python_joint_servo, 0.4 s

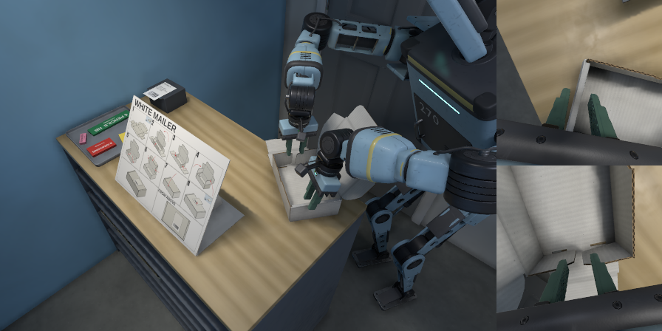R joints 125 30 -106 98 95 -78 -20, 511 -131 76, 0 -2 -100, 100 -6 0, 33. L joints 133 21 -116 98 -92 66 73, 547 86 82, 25 2 -97, -6 -100 -3, 28. Torso joints 403. Base. Camera 863 635 836, -17 -69 -71, -97 26 -2
right.servo_j([2.179, 0.521, -1.845, 1.715, 1.651, -1.365, -0.342])
right.gripper.move(0.033)
left.servo_j([2.320, 0.368, -2.024, 1.715, -1.614, 1.143, 1.281])
left.gripper.move(0.028)
torso.move(0.403)
base.move(0.000, 0.000, 0.000)

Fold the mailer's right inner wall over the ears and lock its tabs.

right.servo_j([2.175, 0.520, -1.847, 1.712, 1.650, -1.362, -0.345])
right.gripper.move(0.034)
left.servo_j([2.333, 0.266, -2.001, 1.565, -1.383, 1.362, 1.148])
left.gripper.move(0.007)
